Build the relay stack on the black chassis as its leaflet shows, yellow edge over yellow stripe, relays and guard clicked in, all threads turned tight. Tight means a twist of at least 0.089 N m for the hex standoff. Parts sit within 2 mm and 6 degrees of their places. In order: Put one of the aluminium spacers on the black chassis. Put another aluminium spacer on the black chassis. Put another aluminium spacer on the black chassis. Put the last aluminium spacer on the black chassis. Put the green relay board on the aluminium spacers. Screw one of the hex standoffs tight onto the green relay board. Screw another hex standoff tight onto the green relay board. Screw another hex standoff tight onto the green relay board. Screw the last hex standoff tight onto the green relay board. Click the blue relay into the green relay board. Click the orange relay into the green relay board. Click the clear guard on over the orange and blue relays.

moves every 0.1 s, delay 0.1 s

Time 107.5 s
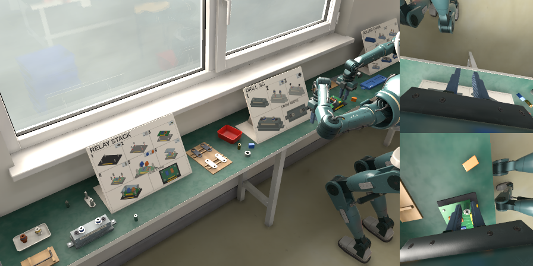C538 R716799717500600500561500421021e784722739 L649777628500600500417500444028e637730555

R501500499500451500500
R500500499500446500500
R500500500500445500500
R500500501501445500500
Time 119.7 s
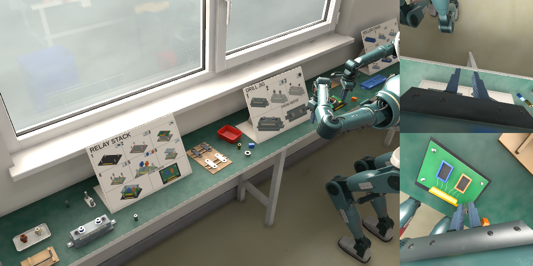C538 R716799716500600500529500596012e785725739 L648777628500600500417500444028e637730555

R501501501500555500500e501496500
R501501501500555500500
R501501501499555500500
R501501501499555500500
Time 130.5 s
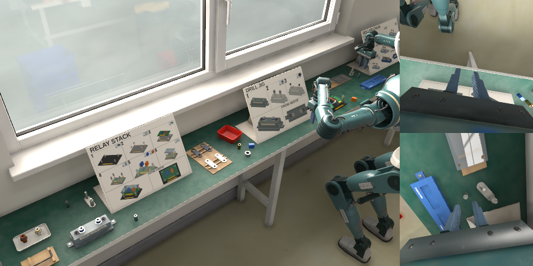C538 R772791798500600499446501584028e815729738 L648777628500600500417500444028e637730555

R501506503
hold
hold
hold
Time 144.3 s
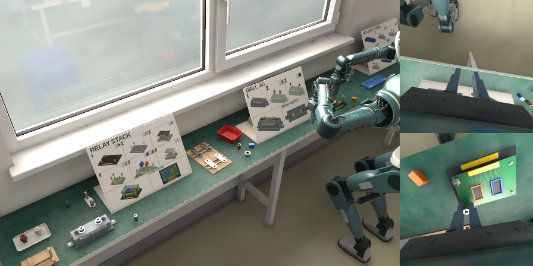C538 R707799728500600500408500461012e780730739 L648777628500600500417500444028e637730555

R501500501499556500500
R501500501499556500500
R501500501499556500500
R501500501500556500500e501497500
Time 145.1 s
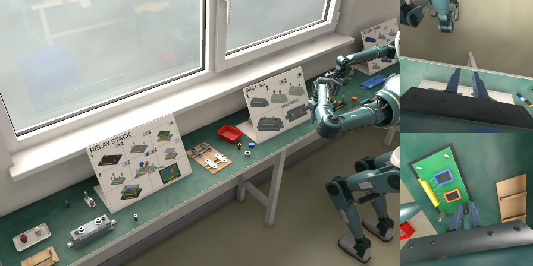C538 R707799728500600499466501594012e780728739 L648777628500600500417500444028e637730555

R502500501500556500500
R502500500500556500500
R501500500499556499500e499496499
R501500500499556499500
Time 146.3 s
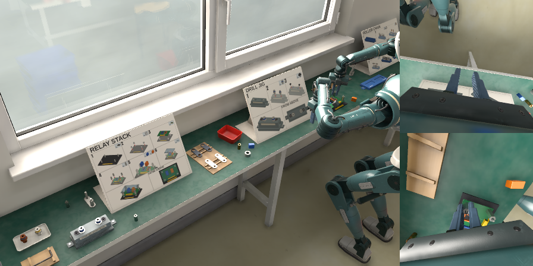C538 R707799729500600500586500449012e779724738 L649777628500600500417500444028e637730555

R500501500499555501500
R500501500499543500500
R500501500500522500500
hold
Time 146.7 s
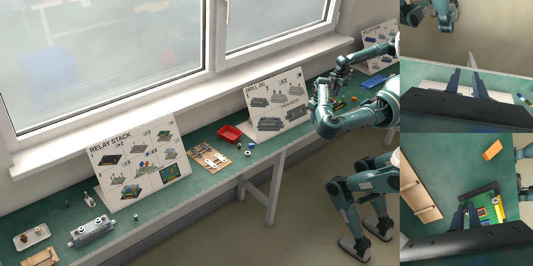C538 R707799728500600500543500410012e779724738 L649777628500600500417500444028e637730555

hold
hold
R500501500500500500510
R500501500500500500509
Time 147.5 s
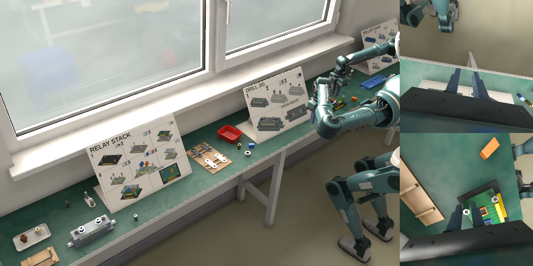C538 R707799728500600500549500413021e779724738 L648777628500600500417500444028e637730555

R500500500500451500500
R500500500501446500500
R500500500501446500500
R500500500501446500500
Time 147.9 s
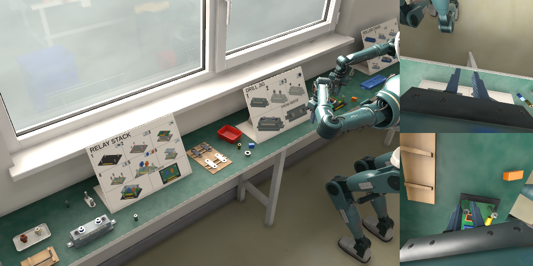C538 R708799728500600500595500470021e779725738 L649776628500600500417500444028e637730555

R500500500500446500500
R501500500500445500500
R500500501501445500500e501499500
R500500500501445500500
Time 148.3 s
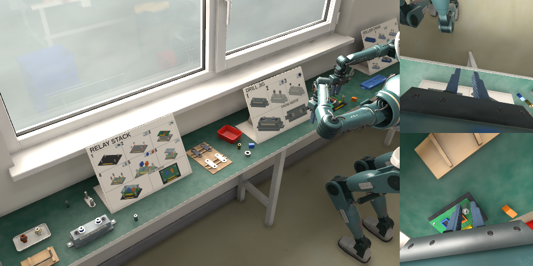C538 R708799729500600500588500548021e780726738 L649777628500600500417500444028e637730555

R500500500500445500500
R500500500500446500500
R500500501501446500500
R500500500501445500500
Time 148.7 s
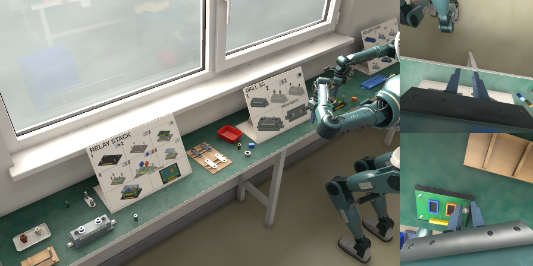C538 R708799729500600500527500596021e780728739 L649776628500600500417500444028e637730555

R500500500500445500500
R500500500500446500500e500500500
R500500500500446500500
R500500500500445500500
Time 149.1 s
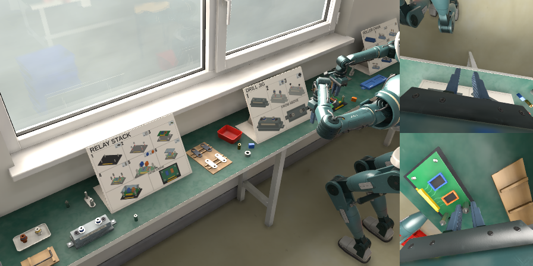C538 R708799729500600500449500586021e780728739 L649777628500600500417500444028e637730555

R500500500500445500500
R500500500501446500500
R500500500501446500500e500499500
R500500500500446500500
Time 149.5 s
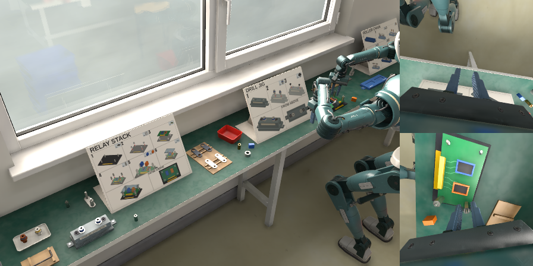C538 R708799729500600500403500523021e780729739 L648776628500600500417500444028e637730555

R500500500500445500500
R501500500500445500500
R500500500501445500500
R500500500501446500500
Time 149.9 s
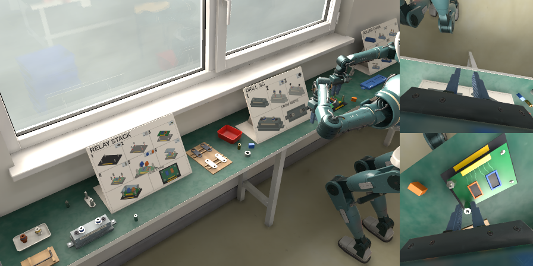C538 R708799729500600500416500445021e781731739 L649777628500600500417500444028e637730555

R500500499500458500500
R500500500500479500500
R500500500500494500500
hold
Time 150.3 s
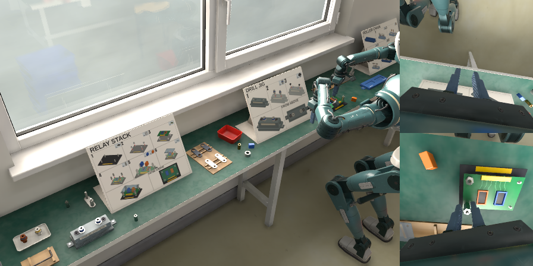C538 R708799729500600500444500417021e781731739 L649777628500600500417500444028e637730555

R500500500500500500479
Re500497500
hold
hold
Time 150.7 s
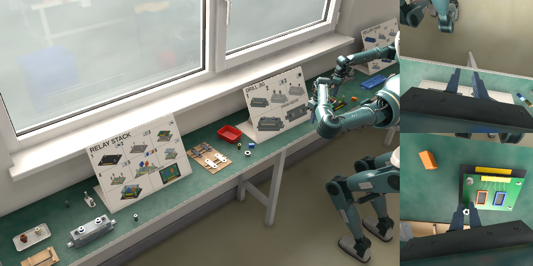C538 R708799728500600500444499417012e781730739 L648776628500600500417500444028e637729555

hold
hold
R501500501500513500500
R501500501500534500500
R501501501499549500500
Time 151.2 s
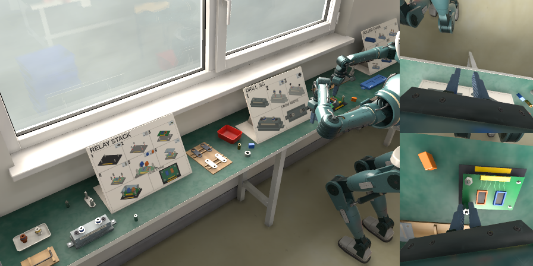C538 R708799728500600500433500426012e780730739 L648777628500600500417500444028e637730555

R501500501499554500500e501498500
R501501502499556500500
R501501502499556500500
R501501502499556500500e502498500
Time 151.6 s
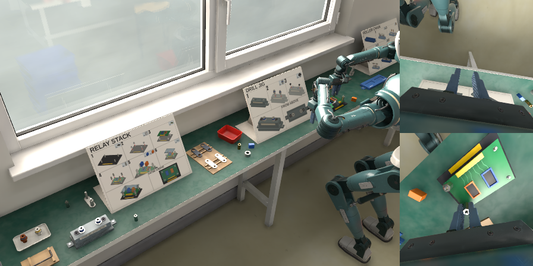C538 R707799728500600500400500494012e780730739 L648777628500600500417500444028e637730555

R502501502499556500500
R502501502499556500500
R502501502500556500500
R502501501500556500500e502496500
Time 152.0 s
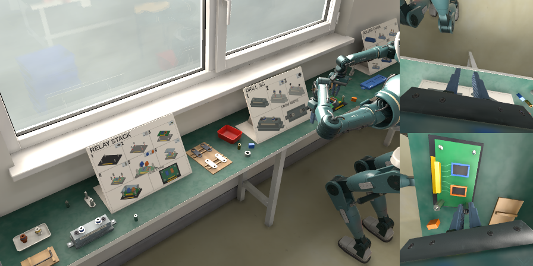C538 R707799728500600499427500568012e780729739 L648777628500600500417500444028e637730555

R502501501500555500500
R502501501500555500500
R502501501499556500500
R502501500499556500500e502497500
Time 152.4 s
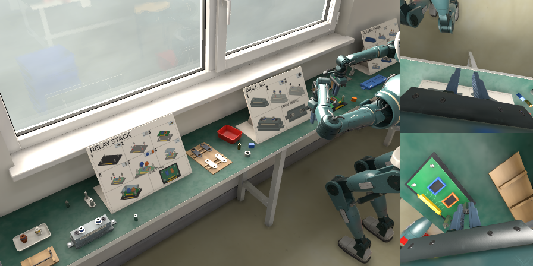C538 R707799729500600500498500600012e780728739 L648777628500600500417500444028e637730555

R502501500499556500500
R502501500499555500500
R502501500499555500500
R502501499499555500500e499494499
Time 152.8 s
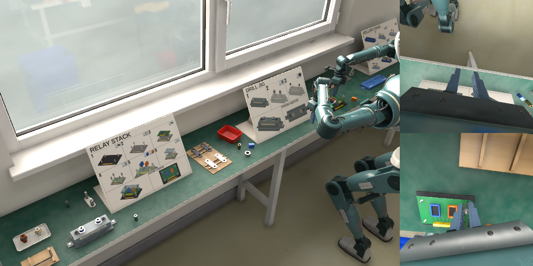C538 R707799729500600500571500570012e780727738 L648777628500600500417500444028e637730555

R502501499499555500500
R501501499499556500500
R501501499499556500500
R501501499499555501500
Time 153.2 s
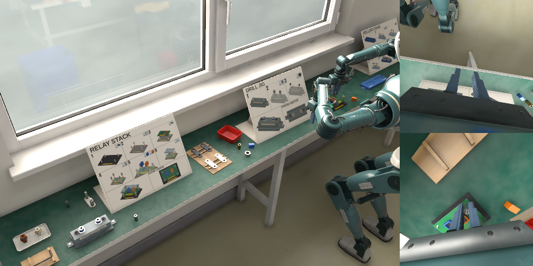C538 R708799729500600500599500487012e779725738 L649776628500600500417500444028e637731555

R501501499499555501500
R501501499499555501500
R500501499499554501500
R500501499499542501500
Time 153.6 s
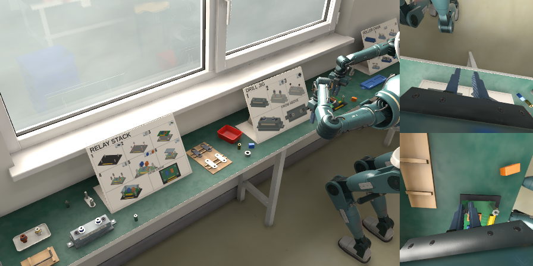C538 R708799729501600500559500419012e779724738 L648777628500600500417500444028e637730555

R500501499499521501500
hold
hold
R500501500500500501510
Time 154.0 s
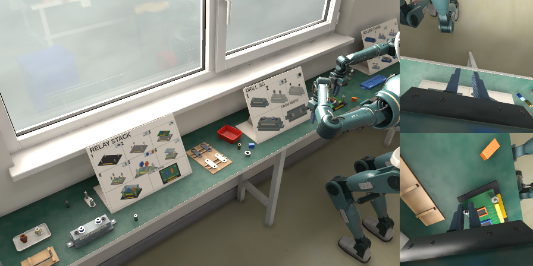C538 R708799729501600500543500410012e779724738 L648777628500600500417500444028e637730555

R500501500500500501509
hold
hold
R500499500500496500500
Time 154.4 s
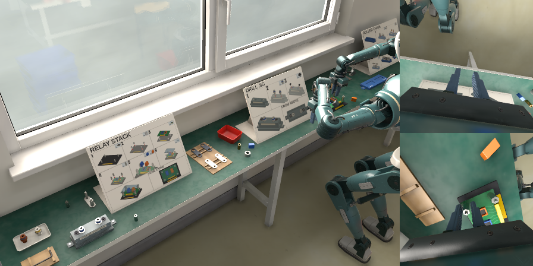C538 R708799729500600500543500410021e779724738 L649777628500600500417500444028e637731555

R500499500500477500500e500499500
R500500500500457500500
R500500500500448500500
R500500500500446500500
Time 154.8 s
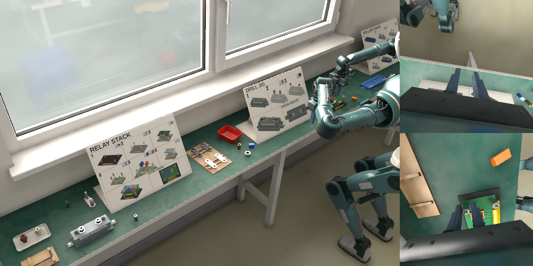C538 R708799729500600500576500435021e780725738 L648776628500600500417500444028e637730555

R500500500501445500500e499501500
R500500500501445500500
R500500500500446500500
R500500501500446500500
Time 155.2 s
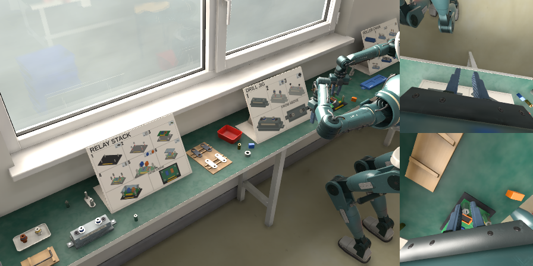C538 R708799728500600500600500510021e780726738 L648776628500600500417500444028e637730555

R500500500500446500500
R500500500501445500500
R500500500501445500500e500500500
R500500500500446500500
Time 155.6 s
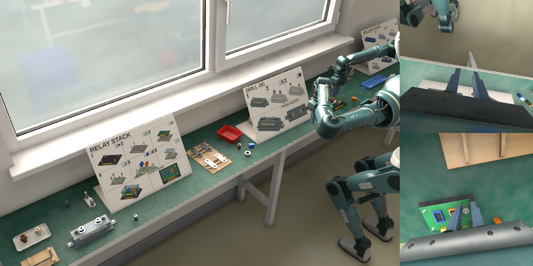C538 R708799729500600500562500578021e780727739 L649777628500600500417500444028e637730555

R500500500500445500500
R500500500500445500500
R500500500500445500500
R500500500500446500500e501499500
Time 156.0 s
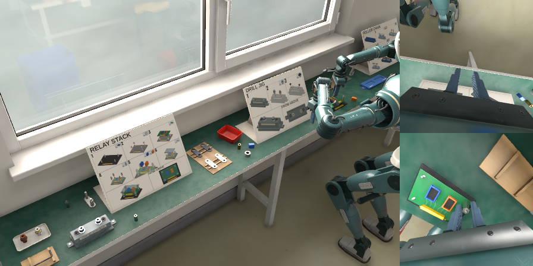C538 R708799729500600499486501599021e780729739 L649777628500600500417500444028e637730555

R500500500501446501500
R500500500501445501500
R500501500500445500500
R500500500500445499500
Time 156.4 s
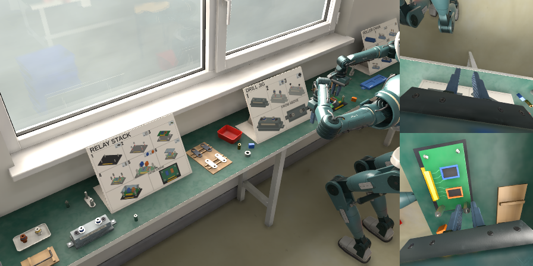C538 R708799729500600500419500559021e781729739 L649776628500600500417500444028e637730555

R500500500501446500500
R500500500501446500500
R500500500500445500500e500499500
R500500500500445500500
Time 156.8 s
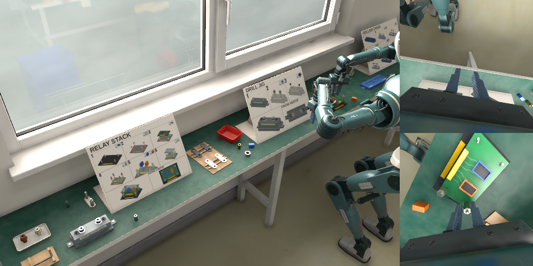C538 R708799729500600500401500483021e781730739 L649776628500600500417500444028e637730555

R500500500500445500500
R500500500501449500500
R500500500501468500500
R500500500500488500500
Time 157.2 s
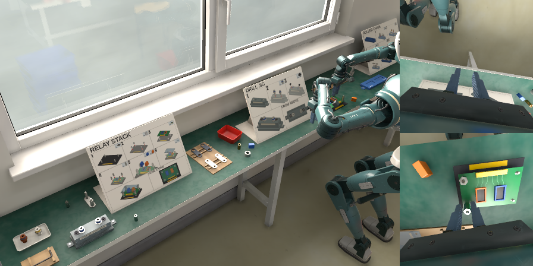C538 R708799729500600500440500420021e781731739 L649777628500600500417500444028e637730555

hold
R500500500500500500479
hold
hold
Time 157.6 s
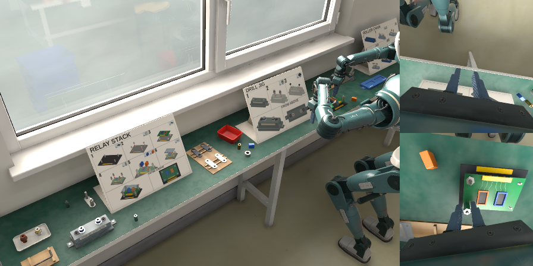C538 R708799728500600499444499417013e781731739 L649777628500600500417500444028e637730555

hold
R501500501500504500500
R501500501500523500500
R501500501500543500500e500497500
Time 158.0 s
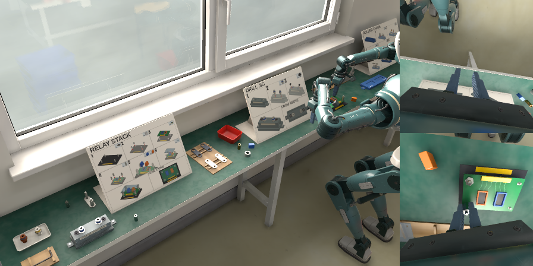C538 R708799728500600500439499421012e781731739 L648777628500600500417500444028e637730555

R501500501499553500500
R501500501499555500500
R501500501499555500500
R501500502499556500500e499495499
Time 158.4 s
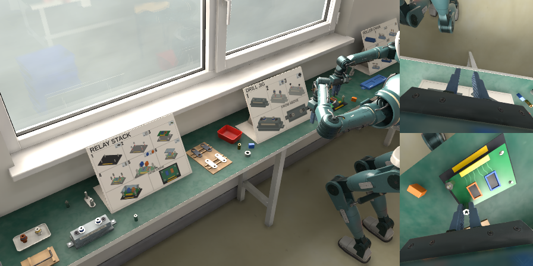C538 R708799728500600500401500484012e781730739 L648777628500600500417500444028e637730555

R501500502499556500500
R502500501500555500500
R502500501500556500500
R502500501499556500500
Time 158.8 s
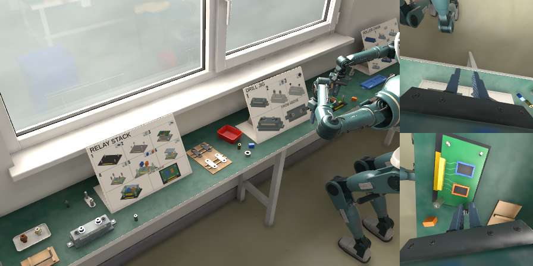C538 R708799728500600500420500560012e780729739 L648777628500600500417500444028e637731555

R501500501499556500500
R501500501499556500500
R501500500500555500500
R502500500499555499500e500496500
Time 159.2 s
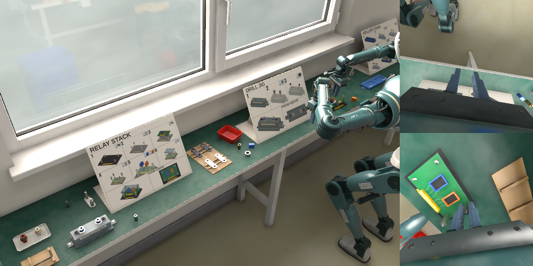C538 R708799729500600500489500599012e780729739 L648777628500600500417500444028e637731555

R502500500499555500500
R502500500499556500500
R501500499499556499500
R501500499499555499500e499495499
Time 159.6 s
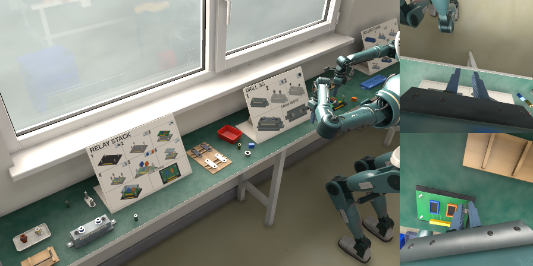C538 R708799729499600500564500577012e780728739 L648777628500600500417500444028e637730555

R501500499499555500500
R501500499499555500500
R501500499499555500500
R500500499498555500500
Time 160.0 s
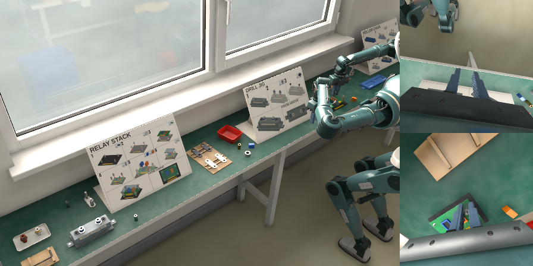C538 R708799729500600501600500507012e780726738 L648777628500600500417500444028e637730555

R500500499498555501500e499494499
R500500499499555501500
R500500499499554500500
R500500499499551500500
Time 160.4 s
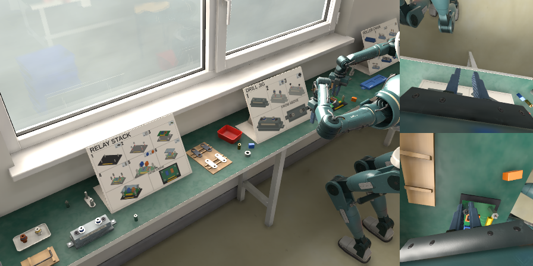C538 R708799729500600500574500433012e779724738 L648777628500600500417500444028e637730555

R499500499499532501500
R499500499500512501500
hold
hold
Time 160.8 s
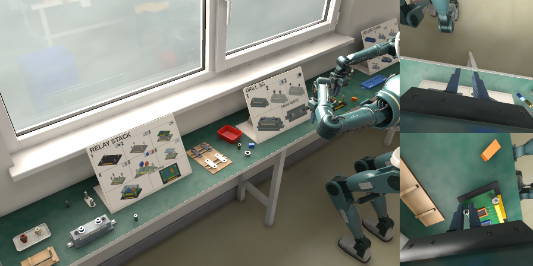C538 R708799729500600500543500409012e779723738 L649776628500600500417500444028e637730555

R499500499500499500510
R499500499500499500509
hold
hold
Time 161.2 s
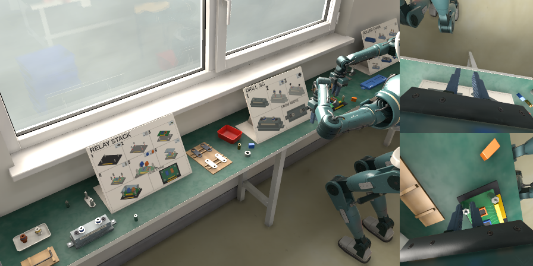C538 R708799728500600500543500410021e779724738 L648777628500600500417500444028e637730555

R500500501500496501500
R500500501500478500500
R500500500500458500500
R500500500500448500500
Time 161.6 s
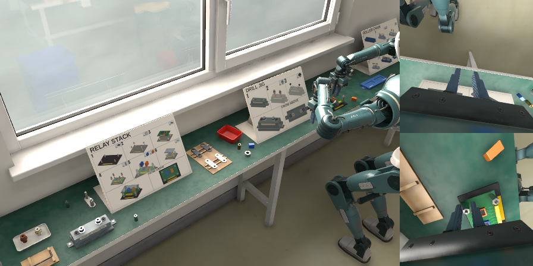C538 R708799729500600500562500421021e779725738 L649776628500600500417500444028e637730555

R500500501501446500500
R500500501501445500500
R500500500500445500500e500500500
R500500500500445500500
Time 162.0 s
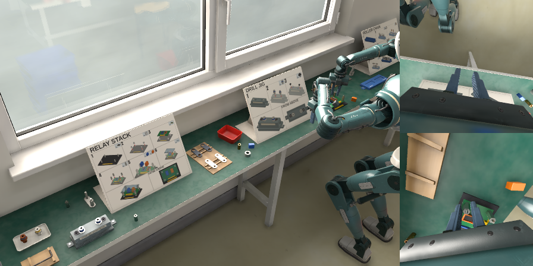C538 R708799729500600500599500489021e780726738 L648777628500600500417500444028e637730555

R500500500501445500500
R500500500501446500500
R500500500500446500500
R500500500500445500500
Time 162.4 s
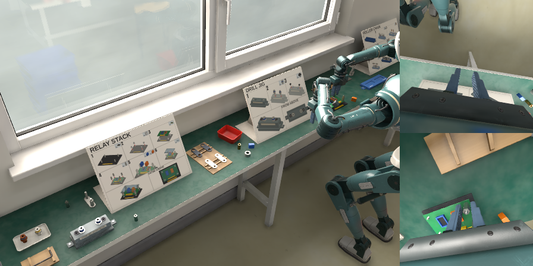C538 R708799729500600500577500564021e780727739 L649777628500600500417500444028e637730555

R500500500500445500500
R500500500500446500500e501499500
R500500500501446500500
R500500500501445500500
